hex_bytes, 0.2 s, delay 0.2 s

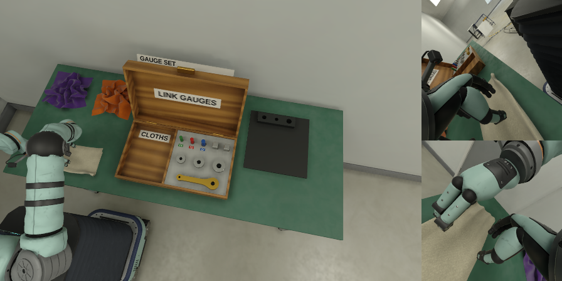R -645 1042 381, 0 100 0, -98 0 19, 40, tips 13 13 105, 17 65 105, 4 66 105. L -662 1043 298, 1 100 0, -98 1 19, 40, tips 13 -13 104, 18 -65 105, 3 -66 105. Base. Camera 1107, 0 93 36, 100 0 0

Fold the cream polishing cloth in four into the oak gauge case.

81D80C8F48008008008118008008008008008008008008008078038F18008008007FB800800800800800800800800800800800800
